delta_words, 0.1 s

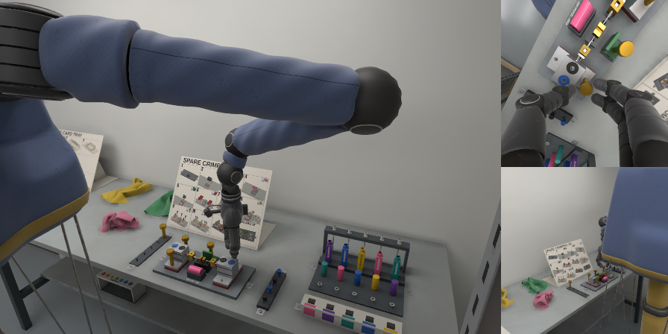R -72 642 877, -1 100 0, -14 0 99, 27, tips 0 -25 176, 15 24 178, -15 24 178. Base. Camera 1543, -1 38 92, 100 3 0

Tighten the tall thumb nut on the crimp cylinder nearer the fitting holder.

R right 1 down 1 away 1 ccw 24 open 1t500500500i500500500 B500500500
